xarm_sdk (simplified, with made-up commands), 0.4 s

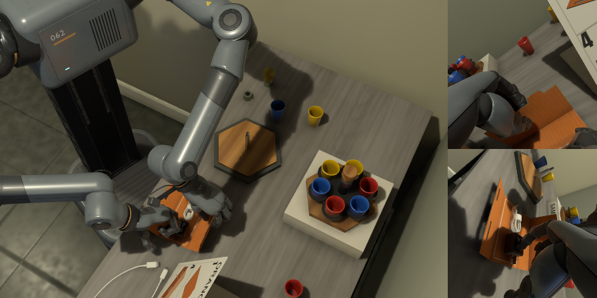R 540 -104 47, 45 1 -89, -2 100 0, 45, tips 16 5 121, 27 88 123, 6 44 75, -13 41 67. L 580 5 80, -1 -1 -100, -87 -49 1, 11, tips 17 -40 124, 25 -65 125, 6 -71 125, -15 -69 121. Camera 1038 -282 1307, -41 31 -86, 62 78 -2
right.set_servo_cartesian([540.1, -104.4, 46.8, -179.7, 26.7, -178.6])
right.set_gripper_position(398)
right.move_thumb(16.5, 4.6, 121.5)
right.move_index(27.4, 88.3, 122.8)
right.move_middle(5.6, 43.8, 75.0)
right.move_ring(-13.1, 40.5, 66.7)
left.set_servo_cartesian([580.4, 5.1, 80.2, 179.5, -0.2, -60.6])
left.set_gripper_position(101)
left.move_thumb(17.1, -40.0, 124.0)
left.move_index(25.2, -65.3, 125.2)
left.move_middle(5.6, -70.5, 124.8)
left.move_ring(-14.6, -69.0, 120.7)

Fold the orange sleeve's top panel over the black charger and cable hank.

right.set_servo_cartesian([539.5, -104.8, 44.2, -179.3, 26.5, -178.4])
right.set_gripper_position(402)
right.move_thumb(16.6, 4.7, 121.4)
right.move_index(27.4, 89.0, 122.1)
right.move_middle(5.6, 43.8, 75.1)
right.move_ring(-13.2, 40.5, 66.8)
left.set_servo_cartesian([576.4, 2.7, 96.6, 177.0, 0.1, -61.1])
left.set_gripper_position(5)
left.move_thumb(19.2, -56.1, 116.9)
left.move_index(24.0, -53.4, 121.5)
left.move_middle(5.6, -64.5, 122.6)
left.move_ring(-14.6, -67.6, 120.7)
